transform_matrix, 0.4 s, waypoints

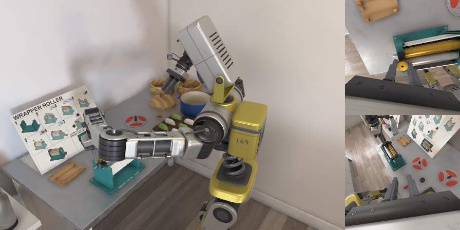R 360 -148 1179, 39 59 -71, 84 -55 -1, 24. L 481 246 1010, 0 -1 -100, -59 -81 1, 27. Base. Camera -200 998 1794, 36 -78 -51, -91 -41 -1
right matrix: 0.390 0.836 0.386 0.360 0.588 -0.548 0.595 -0.148 0.709 -0.005 -0.705 1.179; gripper: 0.024
left matrix: 0.810 -0.587 -0.002 0.481 -0.587 -0.810 -0.007 0.246 0.003 0.007 -1.000 1.010; gripper: 0.027
base: 0.000 0.000 0.000

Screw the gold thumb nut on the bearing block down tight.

left matrix: 0.063 -0.998 -0.004 0.481 -0.998 -0.063 -0.011 0.246 0.010 0.005 -1.000 1.010; gripper: 0.022
